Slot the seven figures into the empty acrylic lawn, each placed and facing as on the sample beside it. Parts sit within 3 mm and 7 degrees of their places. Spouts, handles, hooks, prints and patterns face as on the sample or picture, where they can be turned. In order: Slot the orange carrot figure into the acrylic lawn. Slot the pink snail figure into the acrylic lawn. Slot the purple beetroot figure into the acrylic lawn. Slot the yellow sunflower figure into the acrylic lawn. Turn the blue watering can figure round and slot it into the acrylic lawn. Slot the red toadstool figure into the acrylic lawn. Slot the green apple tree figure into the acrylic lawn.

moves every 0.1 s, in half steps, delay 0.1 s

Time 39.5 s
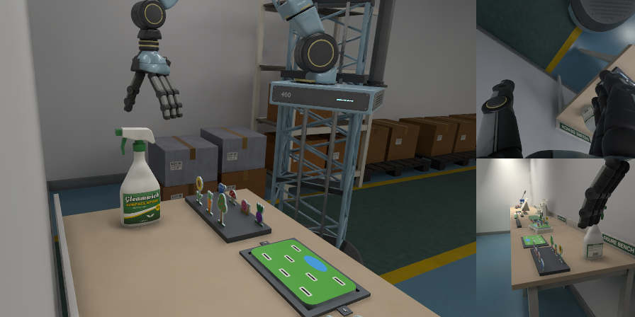C516 R429548526499600500588500453152t500408676i530590678m500590678r470590678e497395571

hold
Ri500503499r500503499
Ri500513494r500513494
Ri500520490r500520490
Ri500528482r500528482
Ri500522485r500522485
Ri500515489r500515489
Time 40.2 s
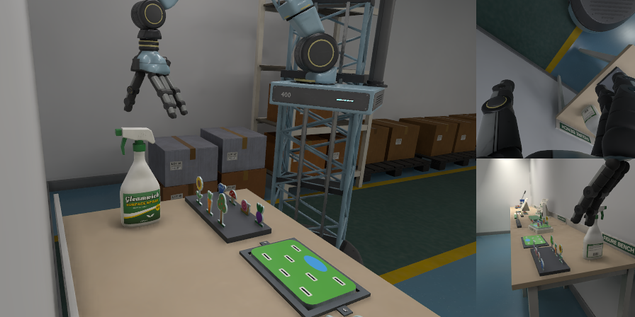C516 R429548526499600500588500453152t500407676i530617663m500590678r470617663e497395571

Ri500508494r500508494
hold
hold
R503496497t500504500m500497500
R506490492500498500500t500507500m500493500
R514486483500492500500t500510500m500490500
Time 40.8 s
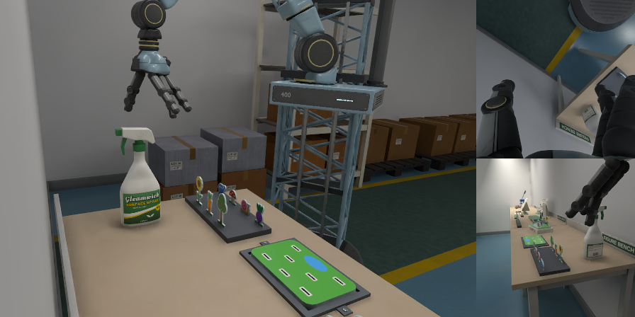C516 R430547526500600500589500453152t500409676i530624658m500588678r470624658e497395571

R521486472499488498500t500511500m500489500
R529488460499484498500t500510499m500490499
R536488449500482497500t500508499m500490499
R546490439500478497500t500507499m500490499
R551490432500474497500t500506500m500489500
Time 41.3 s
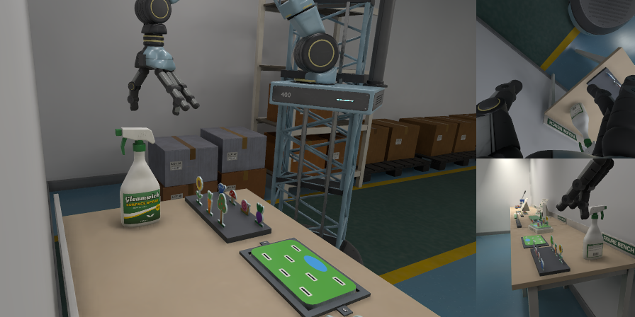C516 R436544517501600500594499465124t500424676i530623658m500571678r470623658e500393569

R555492429497472497500t500507500m500489500
R557494427499470496500t500507500m500488500
R558498426499470496500t500508500m500488500
R557500424499470496500t500509500m500488500
R557500424499472496500t500509500m500488500
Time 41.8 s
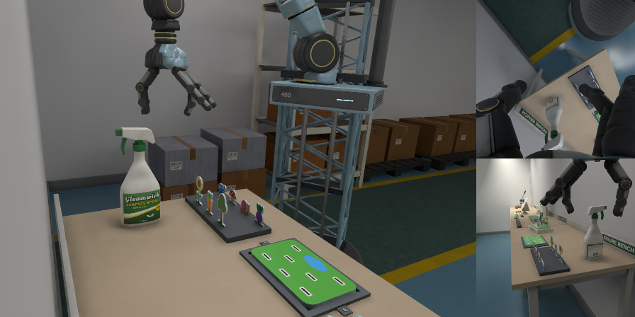C516 R450543499503600500599497489098t500433676i530623658m500555678r470623658e502393563

R555500426499472496500t500509500m500488500
R555500426500472497500t500509500m500488500
R555500426500472497500t500509500m500488500
R557500424500472497500t500509500m500488500
R557500424499472496500t500510500m500488500
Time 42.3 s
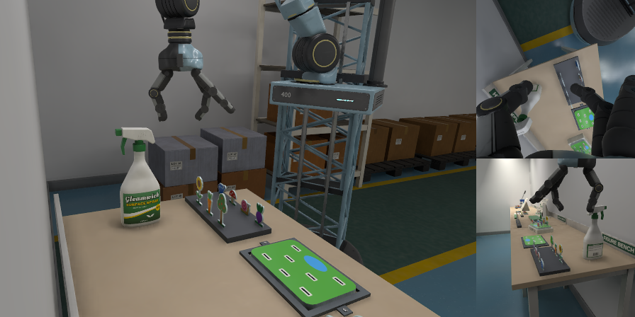C516 R465543480506600501599494514069t500445676i530623658m500537678r470623658e501395555

R555500426499470496500t500511500m500488500
R555500426500470497500t500512500m500489500
R554508427500472497500t500512500m500489500
R552522431500474497500t500512500m500495500
R544542443500478497500t500512500m500495500
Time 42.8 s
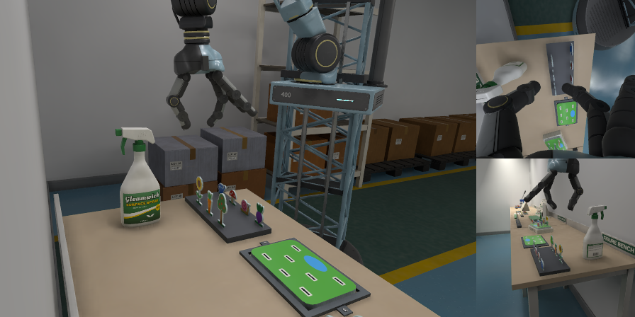C516 R479544461508600504592491538038t500460676i530623658m500521678r470623658e500399545

R533560455500484497500t500513500m500498500
R521572469499490498500t500513500
R511580485500494500500t500509500
R506580495t500506497i500499500m500489496r500499500
R502576499t500502500i500501499m500499500r500501499
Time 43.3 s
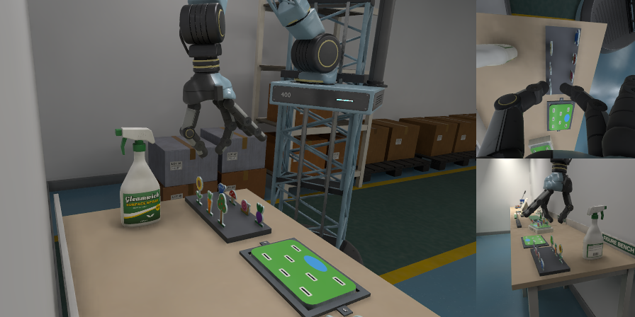C516 R485562453509599506587489548017t500476676i530623659m500516677r470623659e492412530

R500564500t500504500i500502498m500501501r500502498
R498550501t500507498i500502498m500493497r500502498
R501534502t500516494i500498501m500479490r500498501
R500522500t500501501i500503497m500503501r500503497
R500514500t500497502
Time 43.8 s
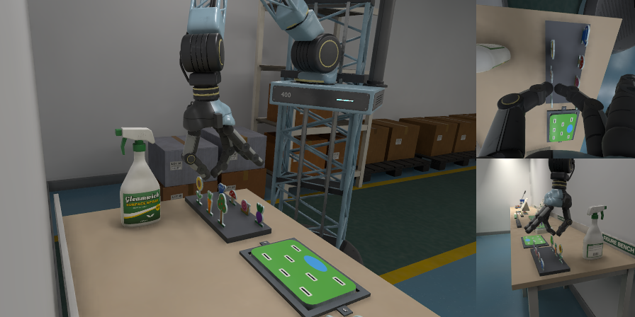C516 R485574453509599505587490548000t500485673i530618663m500505673r470618663e489418525

R500506500i500505495r500505495
Ri500505496r500505496
Ri500505496r500505496
hold
Ri500504496r500504496
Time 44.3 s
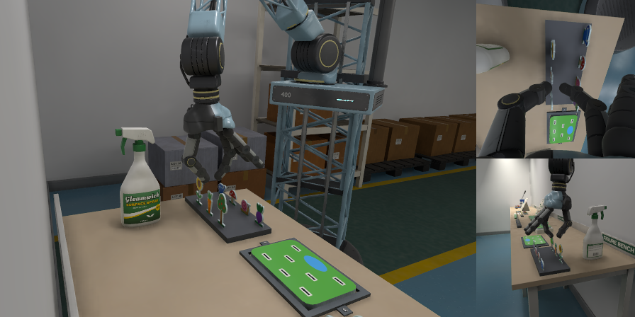C516 R485575453509599505587490548013t500481676i530622660m500517678r470622660e489418525

hold
hold
R499504498
R496508498
R496512498
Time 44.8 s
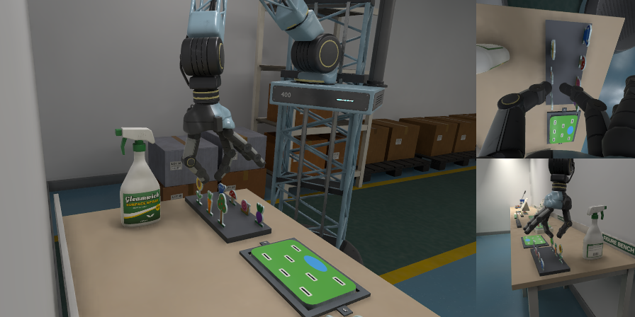C516 R485575453509599505587490548013t500481676i530624657m500517678r470624657e489419524

R496516498499500498500
R497524500
R497530500
R500532500
R500530500
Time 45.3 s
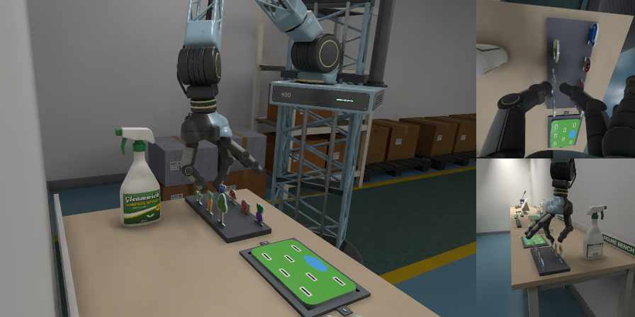C516 R484581452510599505587489548013t500481676i530624657m500517678r470624657e486422523

R500524500
R500518500t500501500m500498500
R500512500t500504500m500495500
R500508500
Rt500504500m500495500
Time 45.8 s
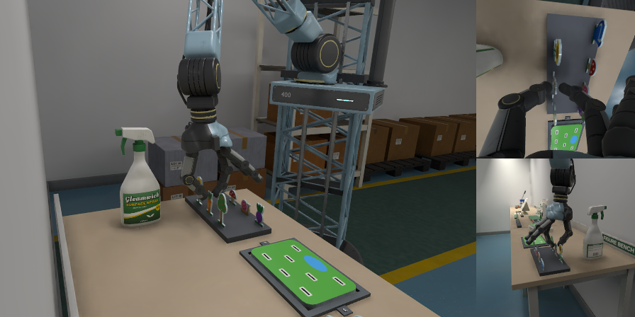C516 R484586452510599505587489548008t500483676i530624657m500514678r470624657e485426520

R500500500t500504500m500495500
Rt500504500m500495500
Rt500504500m500495500
Rt500503499m500493497
Rt500512494i500495505m500479489r500495505
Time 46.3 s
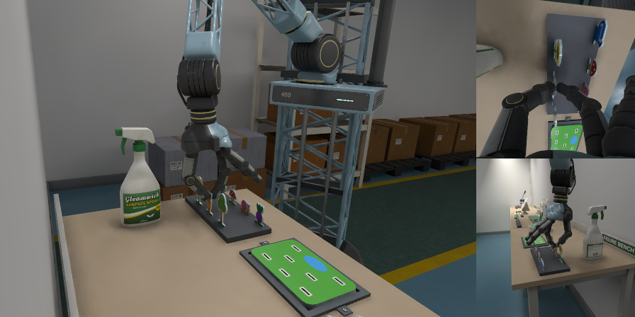C516 R484586452509599505587489548000t500486676i530624657m500510679r470624657e485426520

Rt500521488i500493506m500467479r500493506
R500494500t500524487i500493506m500463477r500493506
R500482500t500524487i500492506r500492506
R502464499t500523488i500492506r500492506
R503444495i500492506r500492506
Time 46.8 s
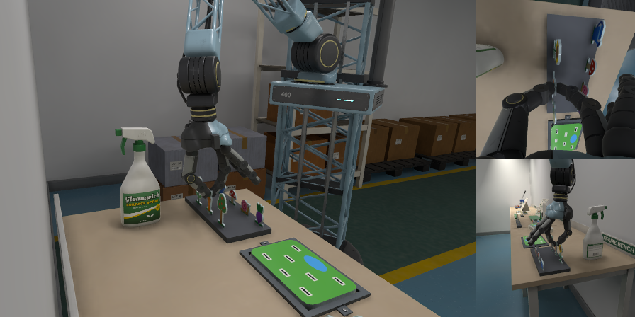C516 R484584452509599505587489548000t500488675i530616664m500508677r470616664e485425521

R510428484i500492505r500492505
R520416468i500492505r500492505
R533420449i500492505r500492505
R546430431i500492504r500492504
R555452416502500499500
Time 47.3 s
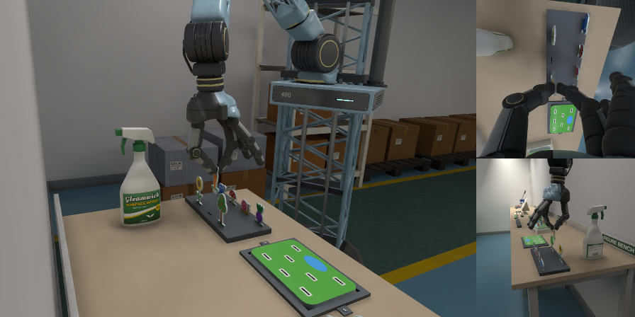C516 R489566445509599504587490548000t500488675i530604672m500508677r470604672e491416524

R562476405
R565498403i500495502r500495502
R565508403
R565514402
R563520404
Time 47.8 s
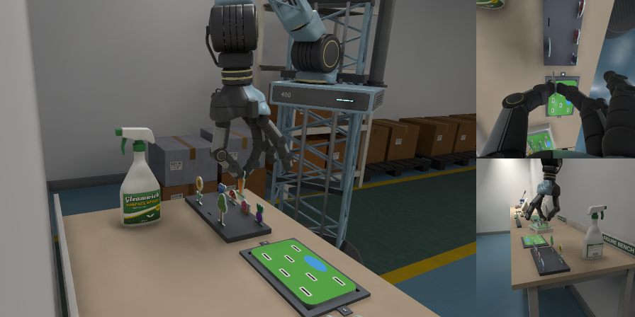C516 R504562421510599506587489548000t500488675i530596676m500508677r470596676e498421511

R562530405499498498500
R560536409
R555546416
R547554428
R534558446
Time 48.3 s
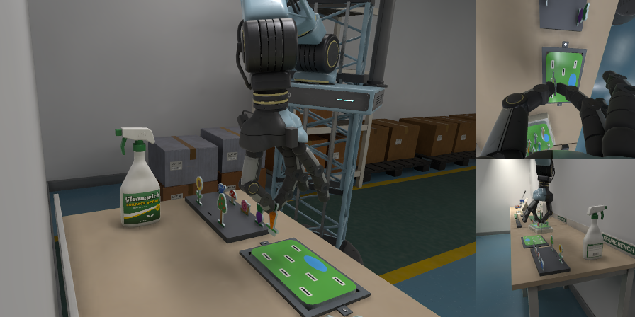C516 R519571399511599506587488548000t500488675i530595676m500508677r470595676e505435492

R520552468
R510540484
R505526493
R500516500
R498506501500500500500
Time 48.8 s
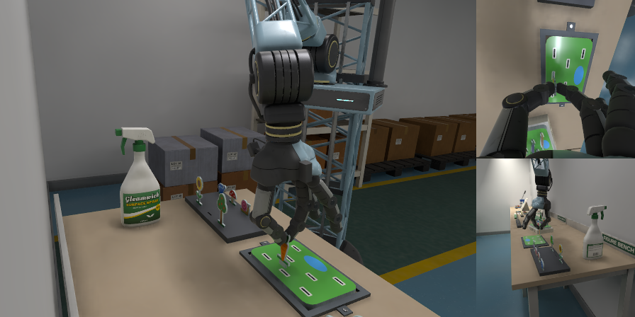C516 R524582392511599506587488548000t500488675i530595676m500508677r470595676e508446483

hold
hold
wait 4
R502500499
R504502499
R507504496
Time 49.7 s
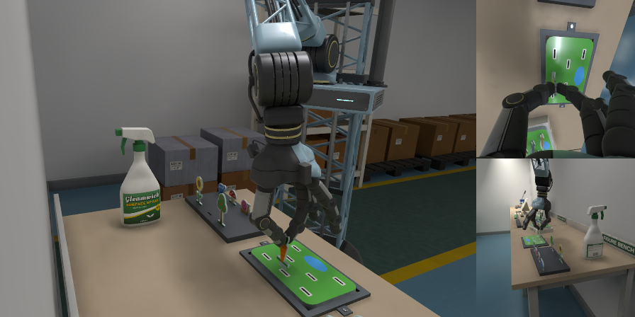C516 R523582392511599506587488548000t500488675i530595676m500508677r470595676e508446483

R506506498
R503508497
R500508500
R500508500
R500506500
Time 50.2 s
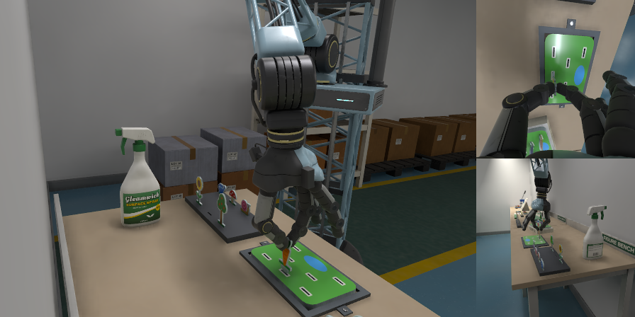C516 R524584392511599506587488548000t500488675i530595676m500508677r470595676e509447482

R500508500
R500508500
R500508500
R500510500
R500512500
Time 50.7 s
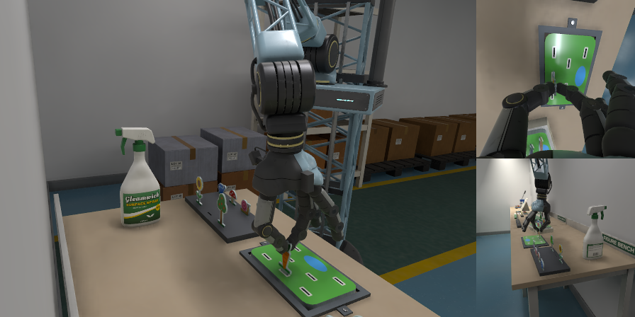C516 R525585392511599506587488548000t500488675i530595676m500508677r470595676e509448481

R500514500
R500512500
R501514502
hold
R500510500
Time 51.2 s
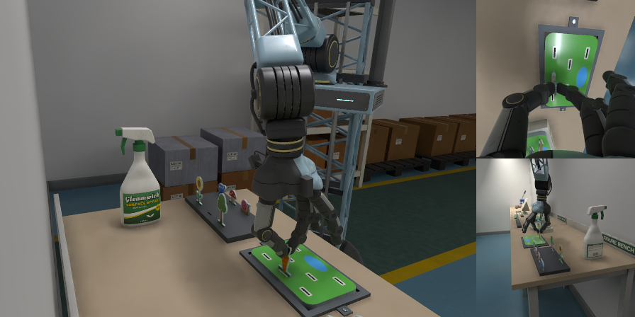C516 R524587392511599506587488548000t500489674i530595676m500508677r470595676e509450481

R500510500
hold
hold
R498506501t500512495m500480491
R498500501t500499500m500499500
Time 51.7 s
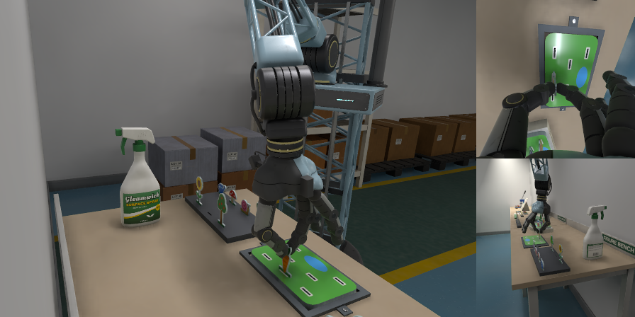C516 R525587391511599505587488548000t500489674i530595676m500508677r470595676e509450481

Rm500501500
hold
Rt500500499m500500499
R501500502t500499500
Rt500495500i500502499m500504500r500502499
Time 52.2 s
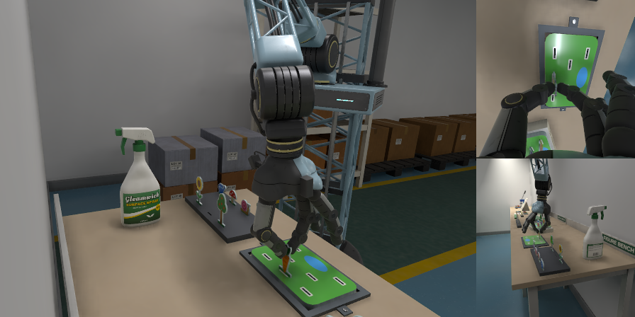C516 R524587392511599506587488548001t500487675i530595676m500511678r470595676e509450481

Rt500492501i500515492m500507500r500515492
Rt500492501i500517491m500508500r500517491
Rt500496501i500516490m500504500r500516490
R500492500t500499500i500515489r500515489
R500480500t500501500i500513490r500513490
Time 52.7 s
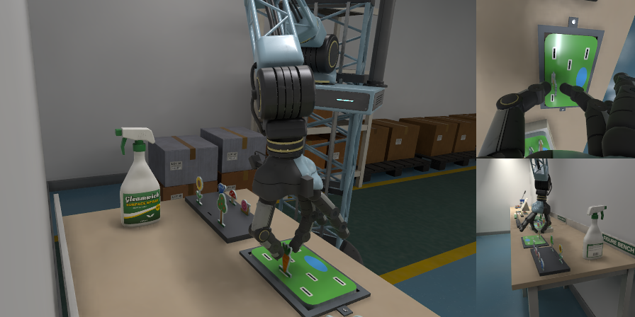C516 R525587392511599506587488548015t500479676i530612667m500518678r470612667e509449481

R498470510
R492464528i500505496r500505496
R483468555i500502498r500502498
R475476583
R472488604i500501499r500501499
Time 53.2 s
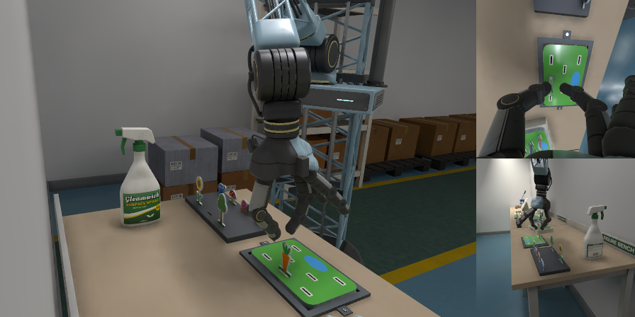C516 R522580399510599505587488548014t500480675i530624658m500518678r470624658e507442486

R466494613500502500500
R466496616
R467498618
R468502615
R466506613501500502500
